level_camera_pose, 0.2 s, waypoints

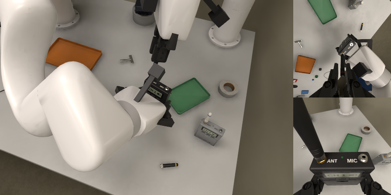R 23 467 279, 42 62 67, 82 6 -57, 64. L 33 326 317, -19 97 -17, 12 -15 -98, 17. Camera 617, 1 85 52, 100 -2 0
R506617320542562567582506443064 L508581329481597483512485402017

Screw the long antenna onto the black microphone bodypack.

R506617320542562567582506443055 L508581329481597483558497418017
